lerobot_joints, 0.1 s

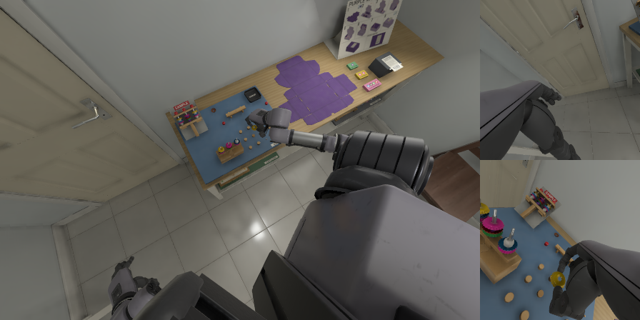R joints -30 38 112 8 -48 42, 343 -450 940, 0 -1 -100, 96 -28 0, 13, tips 15 25 109, 22 64 110, 5 43 68, -12 41 61, -27 39 55. L joints -14 6 128 4 -77 4, 390 290 1015, 0 0 -100, -100 0 0, 96, tips 15 12 123, 26 -105 124, 5 -106 125, -16 -106 122, -40 -102 103. Torso joints 626. Base. Camera 187 -45 1710, 16 -27 -95, -86 -51 0
{"right_j1.pos": -30.5, "right_j2.pos": 38.2, "right_j3.pos": 112.4, "right_j4.pos": 8.4, "right_j5.pos": -47.6, "right_j6.pos": 41.7, "right_grip.pos": 14, "right_thumb_x.pos": 15.4, "right_thumb_y.pos": 25.4, "right_thumb_z.pos": 108.6, "right_index_x.pos": 22.4, "right_index_y.pos": 63.9, "right_index_z.pos": 109.8, "right_middle_x.pos": 5.0, "right_middle_y.pos": 43.4, "right_middle_z.pos": 68.5, "right_ring_x.pos": -11.5, "right_ring_y.pos": 41.3, "right_ring_z.pos": 60.7, "right_little_x.pos": -27.4, "right_little_y.pos": 38.8, "right_little_z.pos": 55.2, "left_j1.pos": -13.7, "left_j2.pos": 6.3, "left_j3.pos": 128.0, "left_j4.pos": 4.0, "left_j5.pos": -77.2, "left_j6.pos": 3.9, "left_grip.pos": 100, "left_thumb_x.pos": 15.0, "left_thumb_y.pos": 12.0, "left_thumb_z.pos": 123.1, "left_index_x.pos": 25.9, "left_index_y.pos": -105.4, "left_index_z.pos": 124.4, "left_middle_x.pos": 5.0, "left_middle_y.pos": -106.2, "left_middle_z.pos": 125.3, "left_ring_x.pos": -16.1, "left_ring_y.pos": -106.4, "left_ring_z.pos": 121.7, "left_little_x.pos": -39.7, "left_little_y.pos": -102.0, "left_little_z.pos": 103.2, "t1.pos": 625.7, "forward.pos": 0.0, "left.pos": 0.0, "turn_left.pos": 0.0}

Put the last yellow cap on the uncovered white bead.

{"right_j1.pos": -26.4, "right_j2.pos": 36.6, "right_j3.pos": 117.0, "right_j4.pos": 18.1, "right_j5.pos": -51.5, "right_j6.pos": 24.4, "right_grip.pos": 11, "right_thumb_x.pos": 16.1, "right_thumb_y.pos": 27.1, "right_thumb_z.pos": 107.5, "right_index_x.pos": 22.5, "right_index_y.pos": 61.4, "right_index_z.pos": 108.8, "right_middle_x.pos": 5.0, "right_middle_y.pos": 43.4, "right_middle_z.pos": 68.9, "right_ring_x.pos": -11.4, "right_ring_y.pos": 40.8, "right_ring_z.pos": 61.4, "right_little_x.pos": -27.1, "right_little_y.pos": 38.1, "right_little_z.pos": 55.8, "left_j1.pos": -13.7, "left_j2.pos": 6.4, "left_j3.pos": 128.0, "left_j4.pos": 4.1, "left_j5.pos": -77.2, "left_j6.pos": 4.0, "left_grip.pos": 100, "left_thumb_x.pos": 15.0, "left_thumb_y.pos": 11.9, "left_thumb_z.pos": 123.1, "left_index_x.pos": 25.9, "left_index_y.pos": -105.4, "left_index_z.pos": 124.4, "left_middle_x.pos": 5.0, "left_middle_y.pos": -106.2, "left_middle_z.pos": 125.3, "left_ring_x.pos": -16.1, "left_ring_y.pos": -106.4, "left_ring_z.pos": 121.7, "left_little_x.pos": -39.7, "left_little_y.pos": -102.0, "left_little_z.pos": 103.2, "t1.pos": 625.7, "forward.pos": 0.1, "left.pos": 0.0, "turn_left.pos": 0.0}
